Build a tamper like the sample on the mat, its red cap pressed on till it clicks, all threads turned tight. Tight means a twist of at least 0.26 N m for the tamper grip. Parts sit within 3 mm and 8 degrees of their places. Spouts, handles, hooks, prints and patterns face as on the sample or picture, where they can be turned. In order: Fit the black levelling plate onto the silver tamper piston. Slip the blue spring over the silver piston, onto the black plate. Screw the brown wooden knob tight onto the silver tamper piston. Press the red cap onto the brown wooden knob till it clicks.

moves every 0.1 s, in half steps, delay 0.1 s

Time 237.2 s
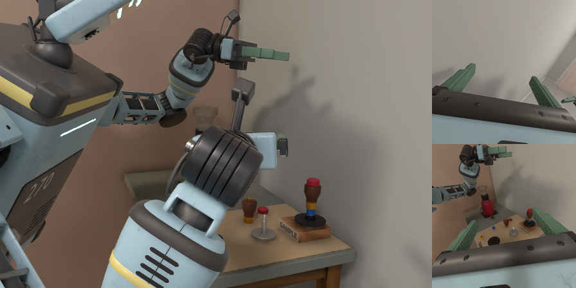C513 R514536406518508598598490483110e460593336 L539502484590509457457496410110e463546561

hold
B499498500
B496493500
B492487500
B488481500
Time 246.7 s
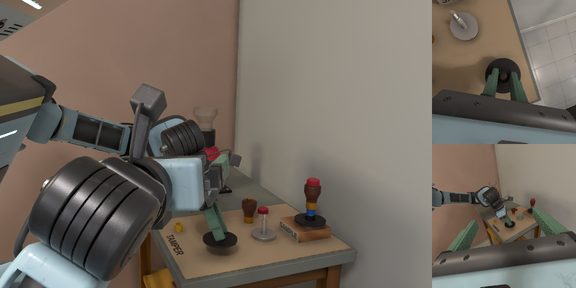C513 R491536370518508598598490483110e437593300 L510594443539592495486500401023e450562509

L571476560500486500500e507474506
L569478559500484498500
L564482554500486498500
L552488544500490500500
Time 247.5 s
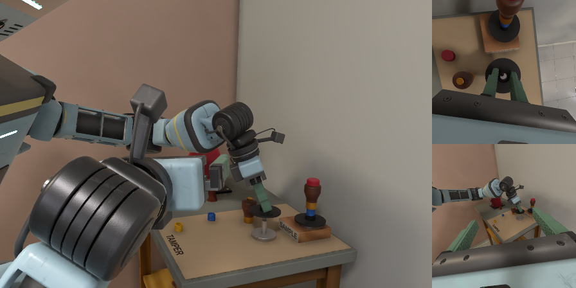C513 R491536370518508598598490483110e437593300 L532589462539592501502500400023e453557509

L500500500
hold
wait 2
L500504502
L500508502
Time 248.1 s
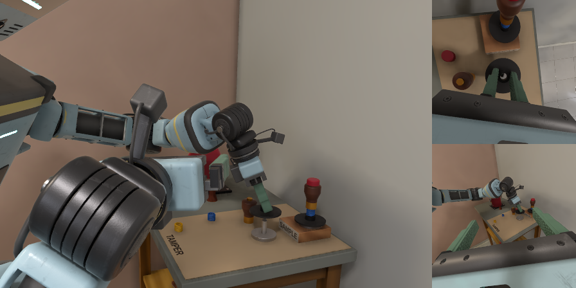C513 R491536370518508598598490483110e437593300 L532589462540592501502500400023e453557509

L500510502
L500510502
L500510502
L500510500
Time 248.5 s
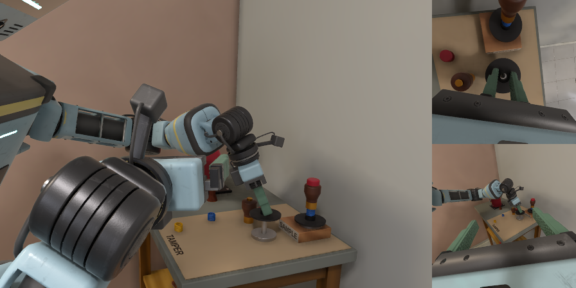C513 R491536370518508598598490483110e437593300 L532592462540592501502500400023e452558509

L500510500
L500510500
L500510500
L500510500
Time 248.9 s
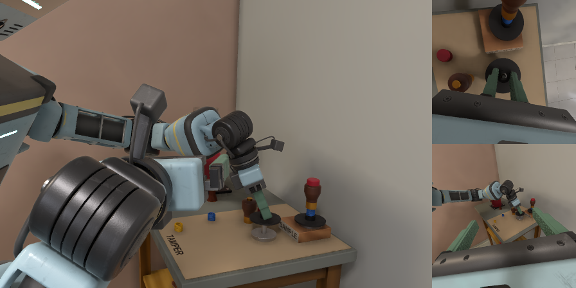C513 R491536370518508598598490483110e437593300 L532594462539592501502500400023e452559509

L500510500
L500510500
L500512500
L500510500
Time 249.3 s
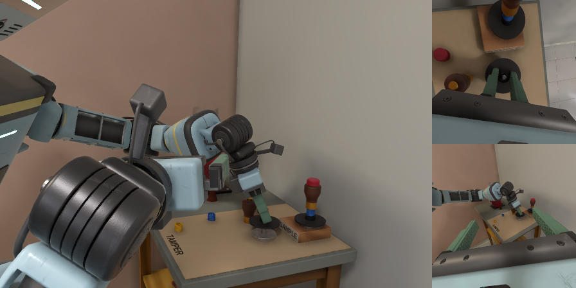C513 R491536370518508598598490483110e437593300 L532596462539592501502500400023e451560509

L500510500
L500510500
L500510500
L500510500
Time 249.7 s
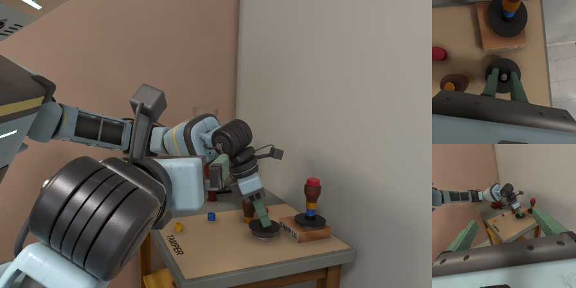C513 R491536370518508598598490483110e437593300 L532599462540592501502500400023e451561509

L500510500
L500510500
L500510500
L500510500
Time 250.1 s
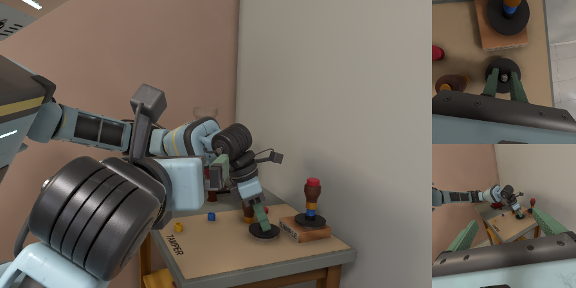C513 R491536370518508598598490483110e437593300 L532601462539592501502500400023e451562509

L500508500
L500506500
hold
hold
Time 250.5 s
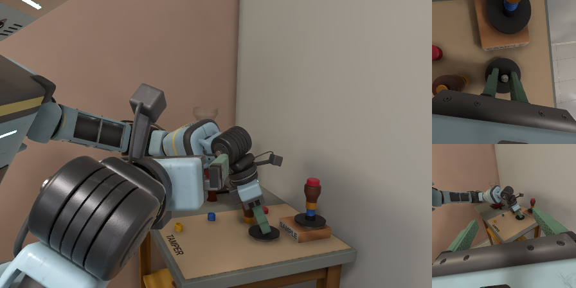C513 R491536370518508598598490483110e437593300 L532602462540592501502500400023e450562509

L500500500
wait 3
L500500500500500500512
hold
hold
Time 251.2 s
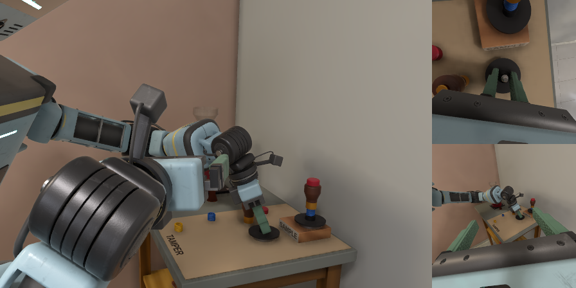C513 R491536370518508598598490483110e437593300 L532602462540592501502500400035e450562509

hold
L500496500500500500505
L500488500
L497470504
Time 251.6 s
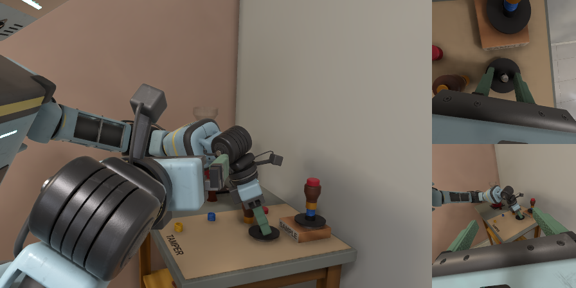C513 R491536370518508598598490483110e437593300 L532601462540592501502500400040e451562509

L490446508500498500500
L474438517500494502500
L448452534500490502500
L429478548500488500500
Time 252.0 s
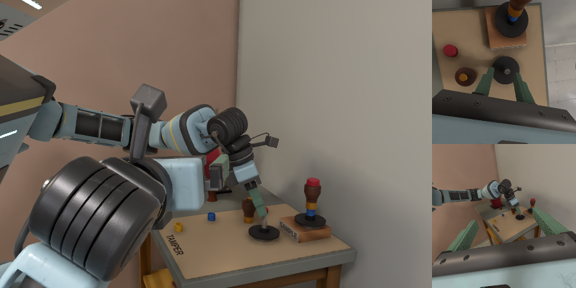C513 R491536370518508598598490483110e437593300 L526589466539592502507500400040e448558514

L420506553500486500500
L420526553500486500500
L422536551500486502500
L431536545500488502500
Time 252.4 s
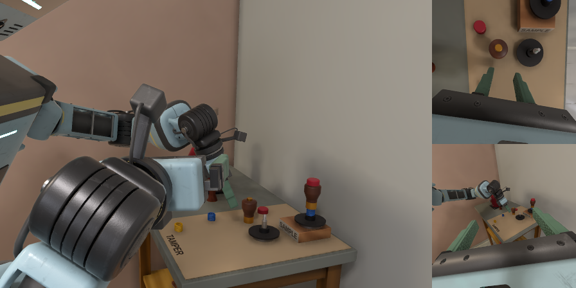C513 R491536370518508598598490483110e437593300 L508593478539592507517500401040e432557527

L448534534500492500500
L467530522500494500500
L486520509
hold
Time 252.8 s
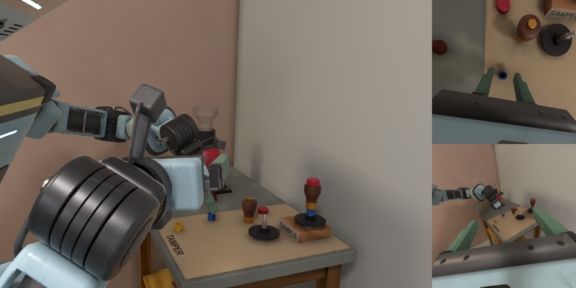C513 R491536370518508598598490483110e437593300 L500599483539592508522500402040e424555532

L500502500
hold
hold
L500510500
L500520498500500500490
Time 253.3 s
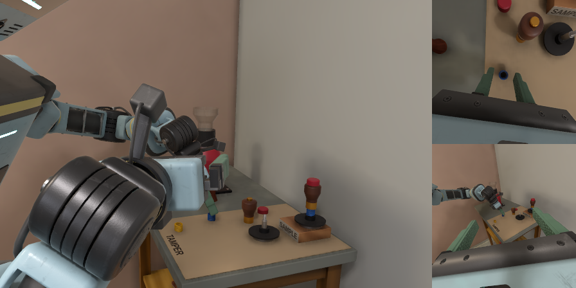C513 R491536370518508598598490483110e437593300 L500600483539592508522500402040e424556532

L500524498
L502520500
L500512500
hold
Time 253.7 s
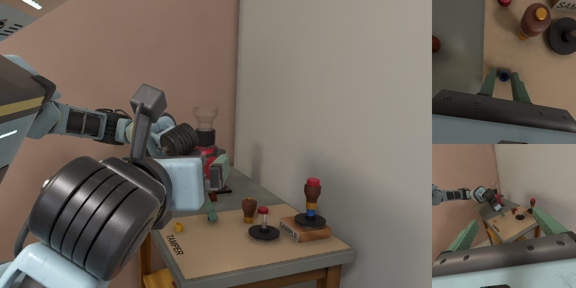C513 R491536370518508598598490483110e437593300 L501605483539592508522500402030e423557531

hold
L500500500500500500485
hold
hold
hold
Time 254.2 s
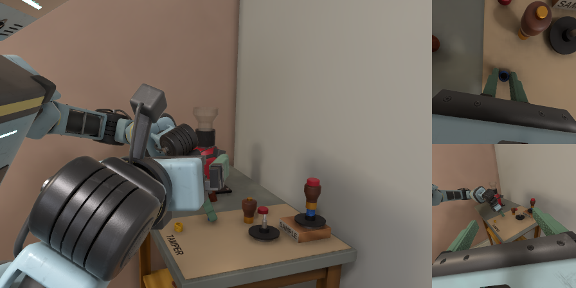C513 R491536370518508598598490483110e437593300 L500605483539592508522500402020e423557531

L500498500
L502486500500500500494
L507470497
L524454485500504500500e529492488
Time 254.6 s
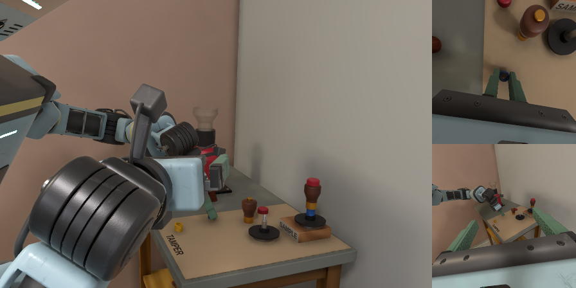C513 R491536370518508598598490483110e437593300 L501601483539592508522500402019e424556531

L545442469500508500500e552496474
L567448455502512500500
L583464446502514500500
L590478441500516500500
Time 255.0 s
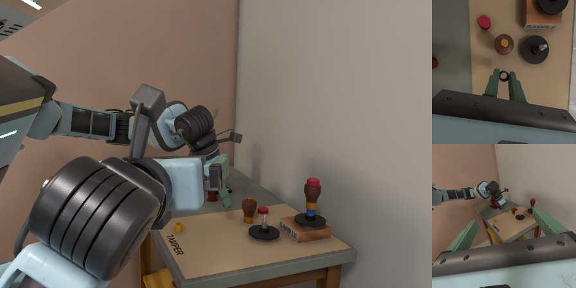C513 R491536370518508598598490483110e437593300 L515591474539592506514500401019e439557522

L586484442500516500500
L571490454500512498500
L554498466498508498500
L530504482498506498500
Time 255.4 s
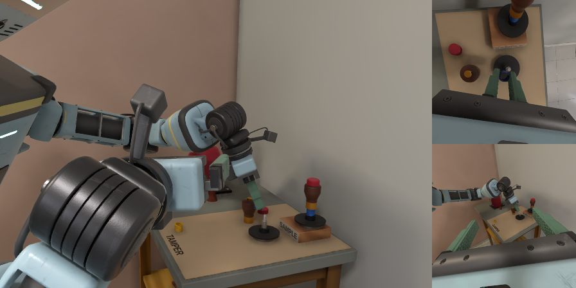C513 R491536370518508598598490483110e437593300 L531589463539592502504500400019e452558509

L511504494
hold
L498502500
hold
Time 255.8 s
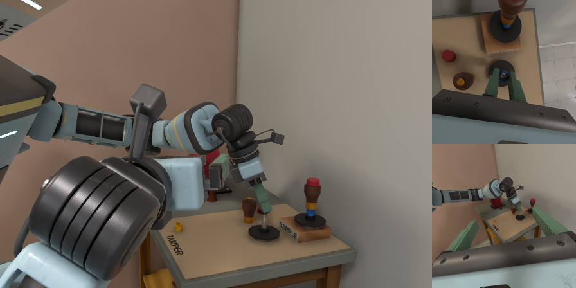C513 R491536370518508598598490483110e437593300 L532589462540592501503500400019e452558509

hold
hold
L500504500
L498508498
L498510498
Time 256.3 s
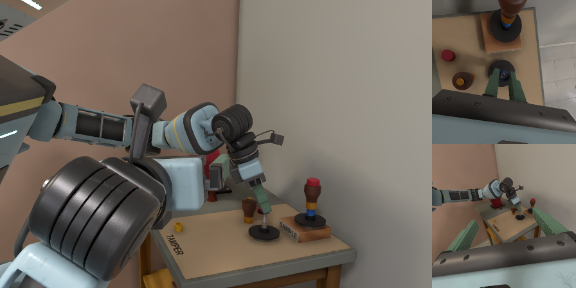C513 R491536370518508598598490483110e437593300 L532590462539592501503500400019e452558509

L498510498
L500510498
L500510500
L500510500
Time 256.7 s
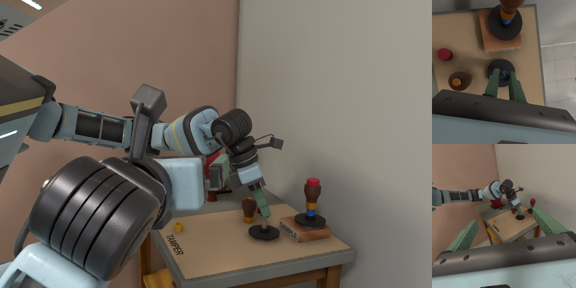C513 R491536370518508598598490483110e437593300 L532593462540592501503500400019e452559509

L500510502
L500510500
L500512500
L500510500
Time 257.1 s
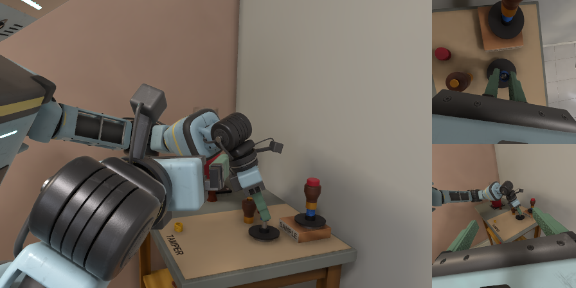C513 R491536370518508598598490483110e437593300 L532595462540592501503500400019e451560509

L500512500
L500510500
L500510500
L500510500
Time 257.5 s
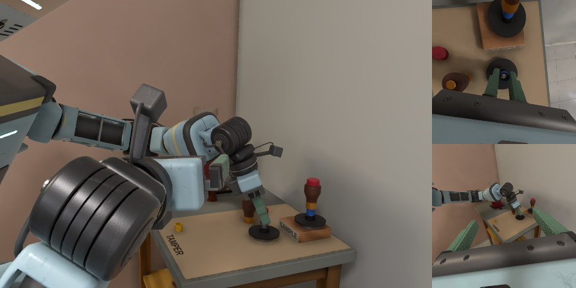C513 R491536370518508598598490483110e437593300 L532597462540592501503500400019e451561509

L500512500
L500510500
L500508500
hold
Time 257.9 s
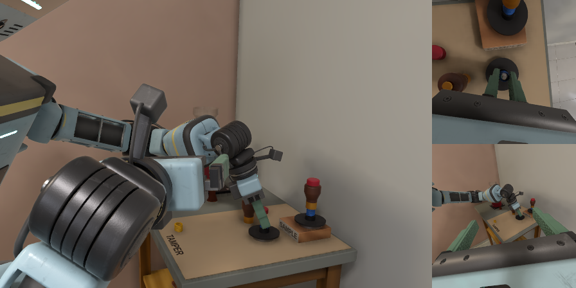C513 R491536370518508598598489483110e437593300 L532599462540592501503500400019e451562509

hold
L500504500502500502512
hold
L500502500500500500500
hold
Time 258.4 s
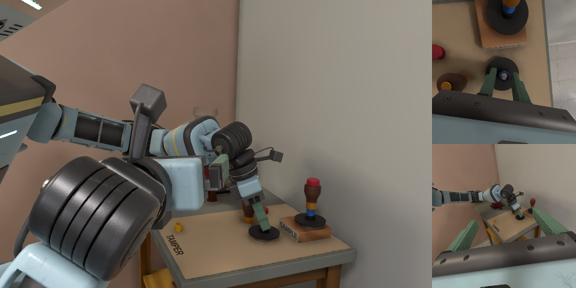C513 R491536370518508598598490483110e437593300 L532600462539592501503500400031e451562508

L500492500500500500527
L502480500
L499460506498492502500
L493440515494476507500
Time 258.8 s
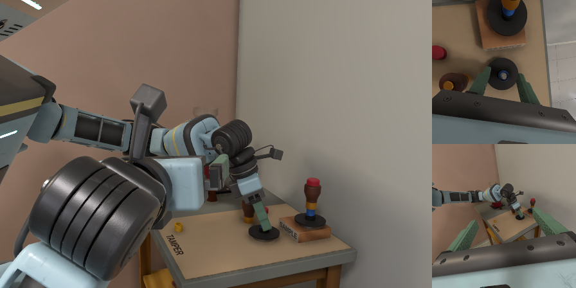C513 R491536370518508598598490483110e437593300 L532597462539592501503500400058e452560508

L491440525491462512500
L489460532490452516500
L486480536488444518500
L486492536488442518500
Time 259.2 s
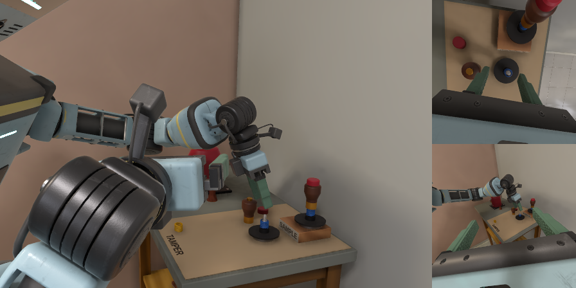C513 R491536370518508598598490483110e437593300 L530586468529596506534495406058e454556507

L486500536488442518500
L487504534488442518500e504482503
L485508534488444518500e500476510
L485508534488444518500e499472512
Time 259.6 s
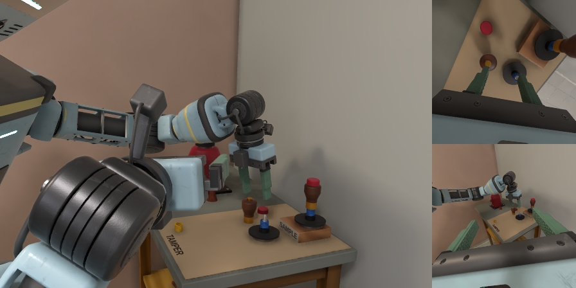C513 R491536370518508598598490483110e437593300 L527586476513599506572495431058e455553508

L488514530488450516500
L491516525491460512500
L493518515496474509500
L499512506499488504500
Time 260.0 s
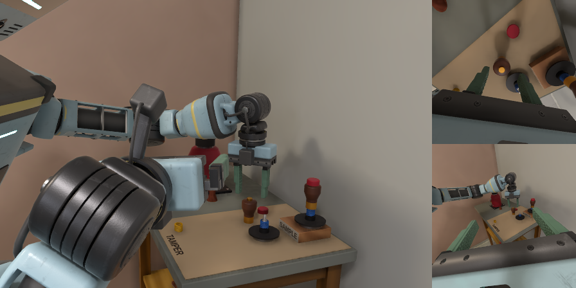C513 R491536370518508598598490483110e437593300 L524589482500600500592500460058e454552509

L500506500
hold
hold
hold
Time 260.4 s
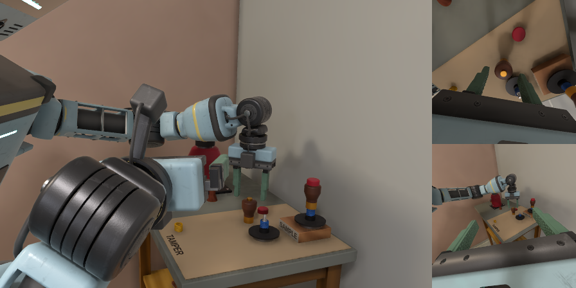C513 R491536370518508598598490483110e437593300 L524590482499600500593501463058e454552509

L500508500
L500516502498500498490
L500526502
L500532502500500500500
L500530500
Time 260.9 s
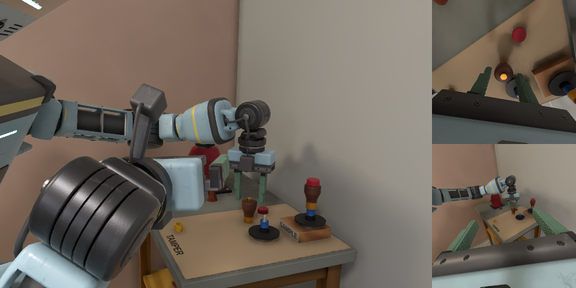C513 R491536370518508598598490483110e437593300 L524594482500600500593500463048e453555509

L500520500500500500479
L500512500
hold
hold
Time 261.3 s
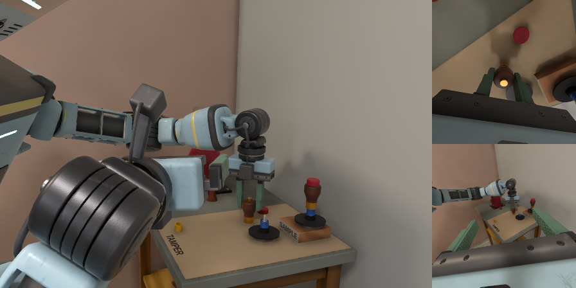C513 R491536370518508598598489483110e437593300 L524598482500600500593500463037e453556509

L500504500
L500494500
L501480496500496500500
L507456487500482500500
L511444476500468500500e522468484
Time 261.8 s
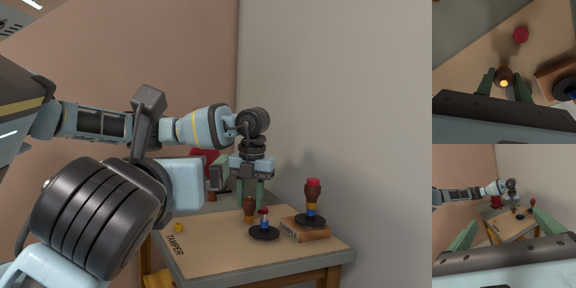C513 R491536370518508598598490483110e437593300 L524595482500600500594500466037e454554508

L515452466500454500500e524464481
L516466461500446502500e523468476
L517478459500444502500e524476472
L518482461500442500500e523484470
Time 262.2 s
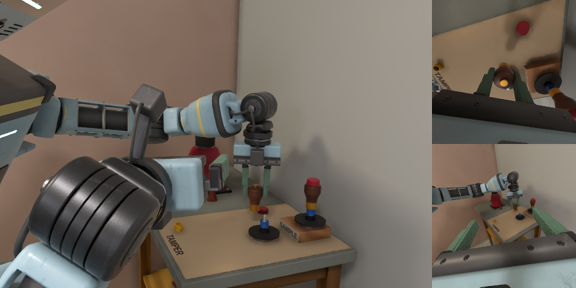C513 R491536370518508598598490483110e437593300 L527585474500600500600500502037e459547503

L518488461500442500500
L517488459500442500500
L516492461500442500500
L516494462500446500500
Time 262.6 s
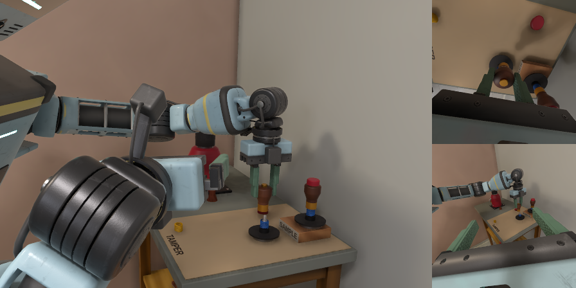C513 R491536370518508598598490483110e437593300 L531583465500600500589500545037e464546495

L515498468500456500500
L511500476500468498500
L505502487500482498500
L501504496
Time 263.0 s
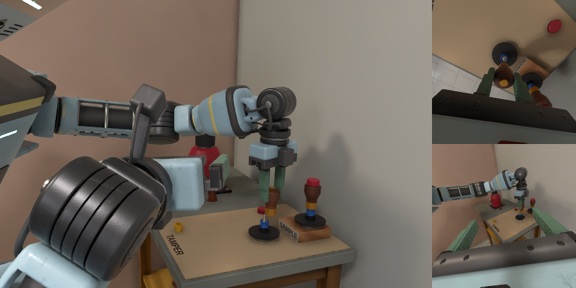C513 R491536370518508598598490483110e437593300 L534582459500600500572500569037e466546491

L500504500500498500500
hold
hold
hold
